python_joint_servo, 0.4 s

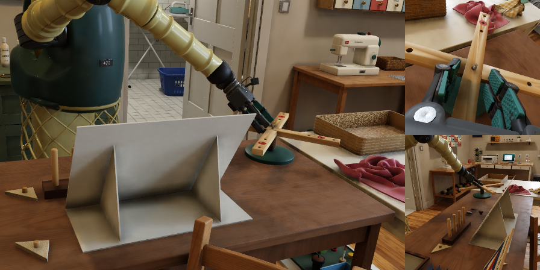R joints 115 8 53 99 47 40 99, 848 189 111, 70 32 -64, 41 -91 0, 52. Torso joints 576. Camera 1692 -1020 567, -64 69 -33, 71 70 8
arm.servo_j([1.999, 0.141, 0.917, 1.726, 0.817, 0.705, 1.721])
arm.gripper.move(0.052)
torso.move(0.576)

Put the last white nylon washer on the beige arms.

arm.servo_j([2.008, 0.146, 0.919, 1.735, 0.823, 0.707, 1.720])
arm.gripper.move(0.054)
